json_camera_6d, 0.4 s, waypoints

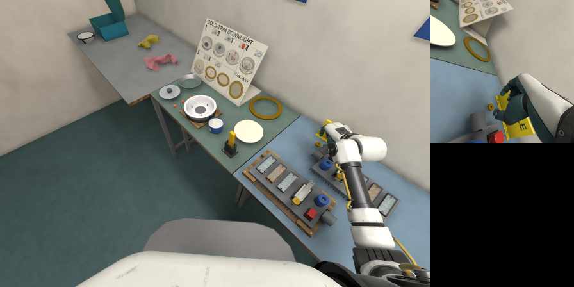R 457 -15 744, 16 32 93, -8 -94 34, 21, tips 15 22 125, 15 72 126, 7 43 74, -10 40 66, -21 40 59. Base. Camera 709, 0 -57 -82
{"arm": {"position": [0.457, -0.015, 0.744], "rotation": [-0.984, 0.132, 0.124, -0.083, -0.937, 0.340], "gripper": 0.021, "thumb": [0.015, 0.022, 0.125], "index": [0.015, 0.072, 0.126], "middle": [0.007, 0.043, 0.074], "ring": [-0.010, 0.040, 0.066], "little": [-0.021, 0.040, 0.059]}, "base": [0.000, 0.000, 0.000]}

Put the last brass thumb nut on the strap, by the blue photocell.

{"arm": {"position": [0.488, -0.030, 0.784], "rotation": [-0.987, -0.101, 0.125, 0.152, -0.844, 0.514], "gripper": 0.020, "thumb": [0.015, 0.022, 0.125], "index": [0.015, 0.072, 0.126], "middle": [0.007, 0.044, 0.074], "ring": [-0.010, 0.040, 0.065], "little": [-0.021, 0.040, 0.058]}, "base": [0.000, 0.000, 0.000]}
